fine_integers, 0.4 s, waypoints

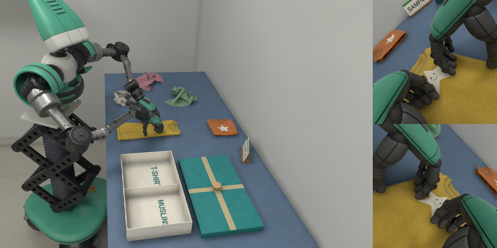R 484 56 24, -6 9 -99, 60 80 4, 52, tips 15 13 125, 21 80 125, 4 80 125, -13 80 122, -28 82 110. L 447 147 23, 2 -11 -99, -99 12 -3, 51, tips 15 -14 124, 21 -80 125, 4 -80 125, -12 -80 122, -27 -83 110. Base. Camera 823 -1391 990, -9 85 -52, 99 15 7
48355,5561,2438,-9668,-28941,-1047,5206,1503,1304,12451,2102,7995,12545,415,8024,12535,-1268,8040,12152,-2764,8242,10954,44701,14666,2309,20431,-23080,1456,5130,1499,-1375,12388,2096,-8015,12513,371,-7996,12509,-1242,-8044,12154,-2745,-8277,10958,0,0,0

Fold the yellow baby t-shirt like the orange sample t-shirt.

48341,5647,1892,-9677,-28950,-1056,5209,1509,1335,12450,2099,8005,12544,418,8029,12531,-1265,8057,12154,-2744,8170,10938,44680,14630,1770,20431,-23079,1453,5142,1504,-1370,12390,2093,-8031,12514,374,-8003,12506,-1239,-8061,12156,-2738,-8224,10950,3,-16,-1
